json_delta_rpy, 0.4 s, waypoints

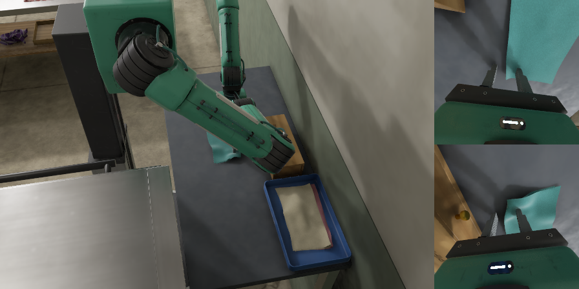R 358 11 880, 1 1 -100, -100 -8 -1, 43. L 343 194 874, 1 0 -100, -100 -7 -1, 42. Base. Camera 167 -1048 2126, 6 66 -75, 100 -10 0

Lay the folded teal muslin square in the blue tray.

{"right": {"position": {"x": -0.2, "y": 0.1, "z": 0.0}}, "left": {"position": {"x": -10.0, "y": 0.1, "z": -1.7}}, "base": {"forward": -0.1, "left": -0.3, "turn_left": 0.0}}
